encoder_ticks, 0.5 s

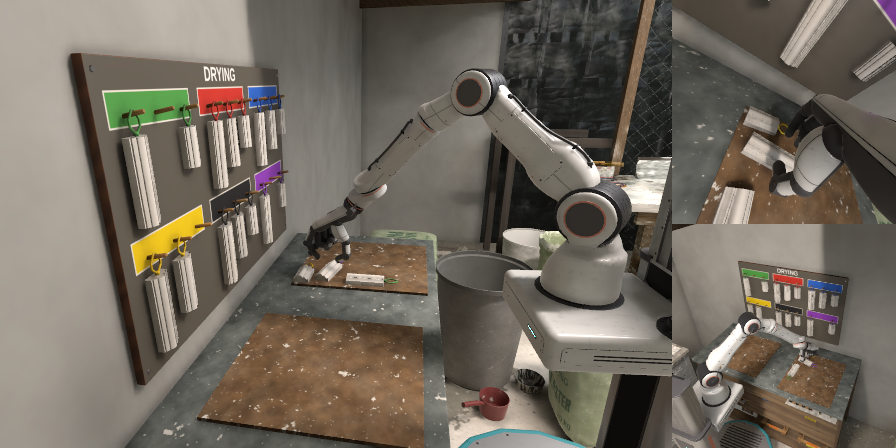R joints 38 43 93 -123 -17 117, 654 -382 834, 0 1 -100, 95 -32 0, 33, tips 21 29 160, 22 104 162, 9 62 106, -14 57 94, -31 55 84. Torso joints 537. Base. Camera 506 857 1382, 9 -94 -32, -100 -9 -1
2481,2533,3105,649,1853,3380,33,21,29,160,22,104,162,9,62,106,-14,57,94,-31,55,84,537,0,0,2048

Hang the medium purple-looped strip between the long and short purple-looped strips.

2482,2540,3117,709,1859,3308,33,21,29,160,22,104,162,9,62,105,-14,57,93,-30,55,85,537,0,0,2048
